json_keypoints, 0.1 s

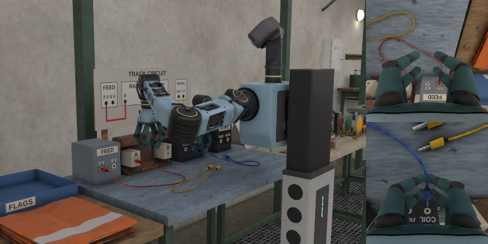R 421 -18 68, 2 0 -100, 1 100 0, 0, tips 19 -8 128, 19 5 127, -19 12 130, -19 -11 130. L 313 400 171, 0 0 -100, -1 100 0, 25, tips 19 21 131, 19 -21 131, -19 -21 131, -19 21 131. Base. Camera -747 1399 467, 66 -73 -14, -74 -67 0
{"right": {"points": [418.5, -17.3, 187.6, 420.8, -27.6, 67.7, 420.9, -7.6, 67.6], "thumb": [19.1, -8.1, 128.2], "index": [18.6, 4.6, 127.3], "middle": [-18.6, 11.9, 130.0], "ring": [-18.6, -11.4, 129.7]}, "left": {"points": [313.8, 400.4, 290.8, 313.3, 423.1, 170.8, 313.7, 377.8, 170.8], "thumb": [18.6, 20.7, 130.8], "index": [18.6, -20.8, 131.1], "middle": [-18.6, -20.9, 131.4], "ring": [-18.6, 20.5, 131.2]}, "base": [0.0, 0.0, 0.000]}

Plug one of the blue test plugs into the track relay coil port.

{"right": {"points": [419.1, -17.7, 186.7, 421.7, -27.5, 66.7, 421.8, -7.5, 66.7], "thumb": [19.0, 15.8, 112.3], "index": [18.6, -28.9, 99.5], "middle": [-18.6, -29.8, 97.9], "ring": [-18.6, 29.4, 97.7]}, "left": {"points": [313.7, 400.6, 290.7, 313.2, 423.2, 170.7, 313.6, 378.0, 170.7], "thumb": [18.6, 20.8, 130.8], "index": [18.6, -21.1, 131.1], "middle": [-18.6, -21.4, 131.3], "ring": [-18.6, 20.4, 131.2]}, "base": [-0.1, 0.0, 0.001]}
